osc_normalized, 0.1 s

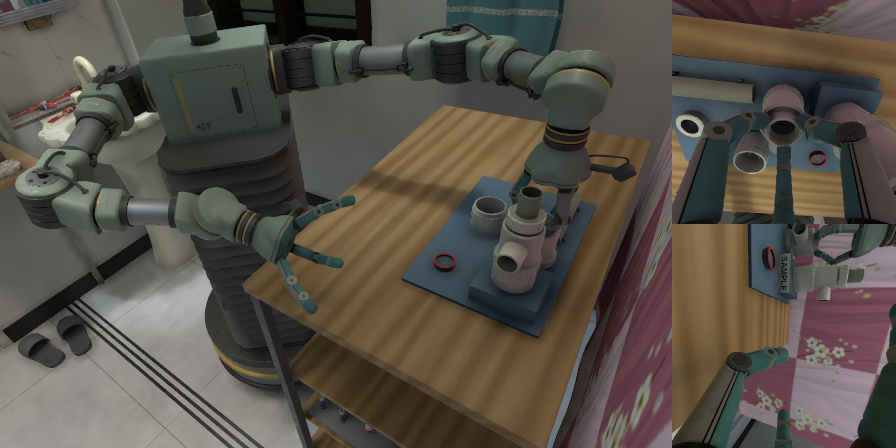R 541 222 894, 41 86 -30, 60 -1 80, 126, tips 0 -2 143, 96 55 128, -88 50 136. L 526 591 909, 0 0 -100, 99 -12 0, 36, tips 0 25 147, 23 -13 146, -23 -14 147. Base. Camera 1066 215 1399, -78 2 -63, 11 99 -10

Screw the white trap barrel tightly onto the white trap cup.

[0.000, 0.000, 0.000, 0.000, 0.000, 0.000, -0.78, 0.000, 0.000, 0.000, 0.000, 0.000, 0.000, 0.000, 0.000, 0.000, -0.032, -0.013, 0.067, 0.001, 0.000, 0.286, 0.70, 0.000, 0.000, 0.000, 0.000, 0.000, 0.000, 0.000, 0.000, 0.000, 0.000, 0.000, 0.000]
